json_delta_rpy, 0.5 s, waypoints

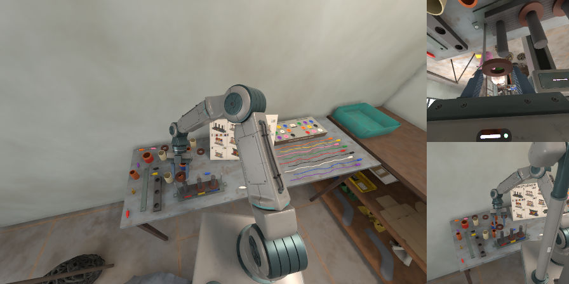R 318 351 181, -60 -4 -80, 7 -100 0, 54. Base. Head 6 49. Camera 1 158 810, 66 7 -75, 10 -99 0

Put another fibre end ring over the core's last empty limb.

{"arm": {"position": {"x": -13.2, "y": -14.1, "z": -7.7}, "rotation": {"roll": 0.0, "pitch": 0.0, "yaw": 4.5}, "grip": 0.44}, "head": {"pan": 0.2, "tilt": 0.0}}
